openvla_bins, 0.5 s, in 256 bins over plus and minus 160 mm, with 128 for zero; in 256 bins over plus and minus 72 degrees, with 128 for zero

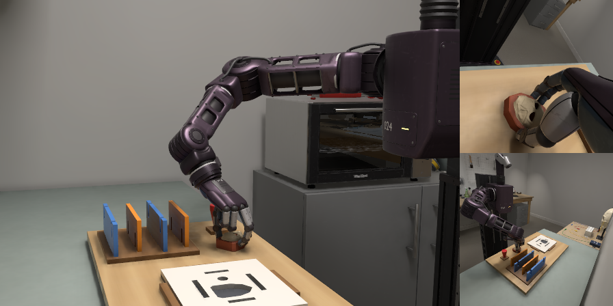R 3 164 1061, 0 99 14, 81 9 -58, 43, tips 13 11 104, 20 66 105, 5 66 105, -8 34 53, -17 33 48. Base. Camera 356, 0 -99 -14

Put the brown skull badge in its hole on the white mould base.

128 102 124 128 128 128 89 128 129 128 128 127 128 128 127 128 128 128 126 128 129 125 128 128 128
